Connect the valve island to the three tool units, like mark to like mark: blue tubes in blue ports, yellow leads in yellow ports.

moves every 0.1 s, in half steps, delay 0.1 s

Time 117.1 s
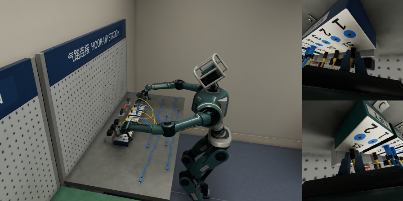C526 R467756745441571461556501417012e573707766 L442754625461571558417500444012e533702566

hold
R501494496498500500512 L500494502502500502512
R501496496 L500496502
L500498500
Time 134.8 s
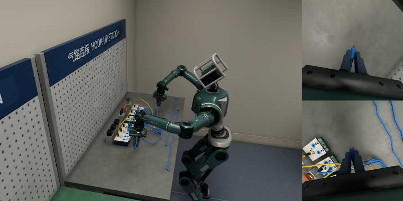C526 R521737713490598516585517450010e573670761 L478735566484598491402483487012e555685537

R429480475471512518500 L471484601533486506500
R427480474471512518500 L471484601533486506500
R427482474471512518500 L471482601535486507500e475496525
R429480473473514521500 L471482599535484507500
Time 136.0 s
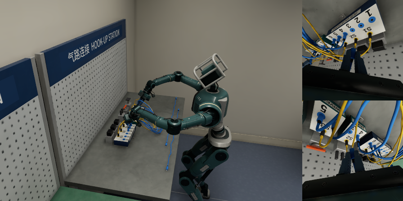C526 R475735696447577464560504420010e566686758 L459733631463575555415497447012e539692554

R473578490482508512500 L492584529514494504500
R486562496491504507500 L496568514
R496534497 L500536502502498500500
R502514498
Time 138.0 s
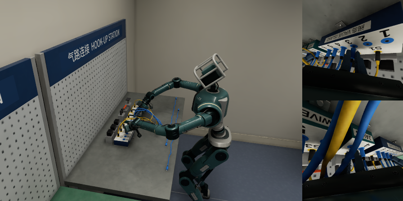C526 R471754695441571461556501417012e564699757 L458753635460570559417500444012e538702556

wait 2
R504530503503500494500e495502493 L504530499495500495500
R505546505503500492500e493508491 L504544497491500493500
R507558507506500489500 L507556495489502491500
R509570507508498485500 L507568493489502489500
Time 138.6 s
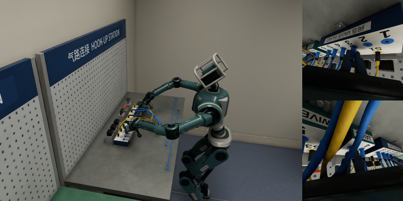C526 R471754695441570461556501417012e564698756 L458753635459571558418499443012e537702557

R509572507 L507570491
R507560505506500487500 L505560493
R505544505504500488500 L504540497493500491500
R504526503501500492500 L502522500497500494500
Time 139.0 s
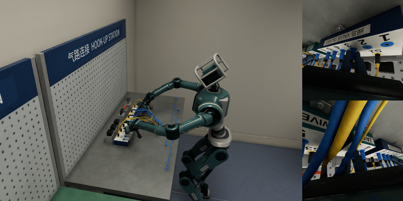C526 R471755695440570461556501417012e564699756 L458755635459571558417498444012e537703557

R502510500501500494500 L500506502499502496500e498492502
R500498500501500496500 L500494502501502496500
R500496500500500498500 L500490502502500498500
R500494500
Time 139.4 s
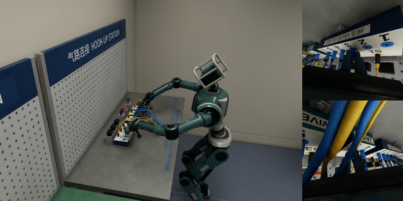C526 R471755695442571460556500417012e564699757 L458755635461571558417500444012e538702557

hold
hold
R500496500500500502512 L500492502502500502512
R500498500
R502502500 L500494502
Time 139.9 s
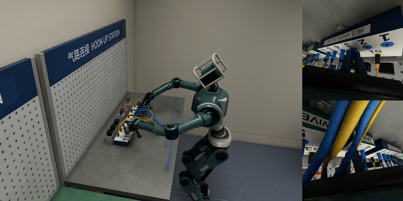C526 R471755695441571460556500417015e564698757 L458755635461571558417500444012e537702557

R504504503 L505506495
R517482510500498498500 L510488483498500498500
R531452522504498497500 L520462472496502497500
R535420523511494491500e519444523 L520440468486506498500e511486479
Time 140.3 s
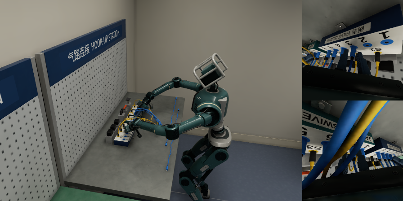C526 R474752696442571461557501418024e567695760 L459751633461571558417500444024e539699553

R532404520520490486500e505460507 L518430472476510495500e503450494
R536412531525488481500e513438506 L515430480471512494500
R550432551527488479500e519430509 L516434488469512494500
R565454571529486480500e533448523 L527452491469512492500
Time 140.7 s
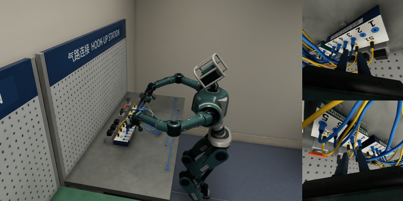C526 R481734703452582469562507422024e570682763 L463737628467581548413493451024e539689554

R576478583529486478500e542470532 L537462493469512492500
R579494589527488479500e548480536 L549476494469512494500
R579502589527488481500e550486537 L557484497469512494500
R581506591527488481500e554492537 L566494501469512494500
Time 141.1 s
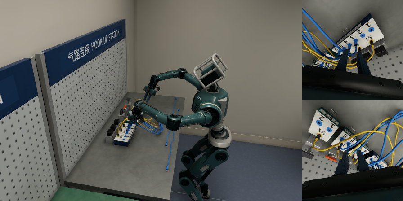C526 R497729721466593483571513431024e581677770 L472729626474592530409487461024e539681556

R579506591527488481500e552494533 L572500503469512492500
R579506591527488481500e554496531 L576504502469512492500
R581504591527488481500e555500529 L576504502469512494500
R581504591525488481500e555504527 L576504502469512494500
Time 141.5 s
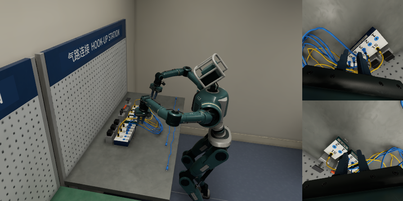C526 R512730738477597498578517439024e589676776 L486729627480597512406484471024e539677558

R579504593525488481500e555506525 L576504502471512492500
R579504593527488479500e555508523 L576504502469512492500
R579502593527488481500e558512522 L576502502469512492500
R579502591527488481500e560516520 L574504504469512492500
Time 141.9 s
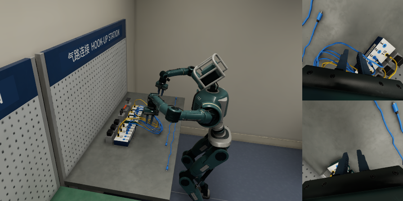C526 R531731760491598518586516451024e605678783 L505730627485598488403483485024e537671564

R579502591527488481500e562520518 L574508504469512492500
R579502591527488481500e564526516 L568516501469512492500
R579504593527488481500e565528513 L563524500469512494500
R575514590527488481500 L558534502469512494500
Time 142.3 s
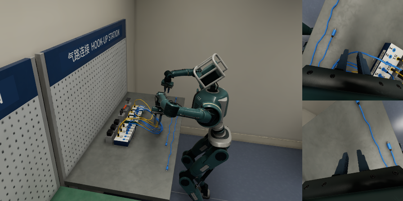C526 R546731777500594534591514461024e615682786 L518732627488594469401486496024e535669571

R571528586527488479500 L552542501471514492500
R566548579527488479500 L544552500471514492500e481508570
R559564570527488481500 L540560499469512494500e485500585
R549580559526488483500 L536566499469512494500e486516591
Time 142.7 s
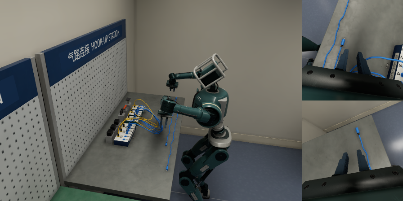C526 R561737796509585552595508471024e628690787 L530741627488586450401491508024e531670584

R538588547524488485500 L532568500471510494500e485538583
R528578534520490488500 L526558499476508495500e489544567
R521560525515494492500 L518542500482508496500e494534548
R512534514509496495500 L510524499
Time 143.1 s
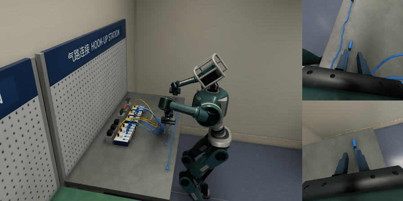C526 R569754806512574567598502480024e633695787 L537755627487573433401498517024e528676602

hold
hold
R498500500
hold
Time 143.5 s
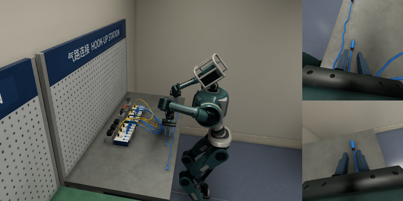C526 R571759808513571570598500482024e632695787 L538758627486571431402500519024e528678605

hold
hold
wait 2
R505514523 L497514479
R508528543 L494528457
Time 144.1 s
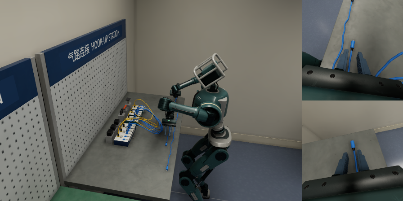C526 R571759808512571570598501482024e633695787 L538758627486571431402500519024e527679604

R511538552 L491538448500498500500
R510540546 L492542455
R508538533 L496540469
R504530517 L498532484
